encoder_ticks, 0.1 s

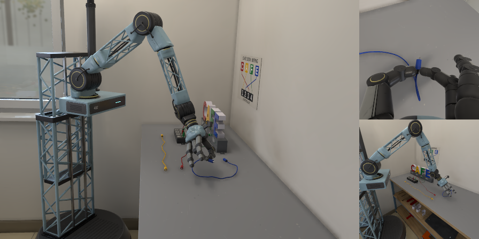R joints -1 48 -2 109 48 -26 49, 854 -104 93, 62 -35 -70, -28 -94 22, 6, tips 0 -18 159, 30 94 177, 0 11 161, -30 95 176. Torso joints 629. Base. Camera 1334 -1477 630, -41 88 -24, 90 43 4
2040,2593,2029,3285,2599,1750,2604,6,0,-18,159,30,94,177,0,11,161,-30,95,176,629,0,0,2048

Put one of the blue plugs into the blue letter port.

2044,2575,2081,3346,2509,1709,2632,0,0,-1,148,30,94,177,0,-15,143,-30,94,176,630,0,0,2048
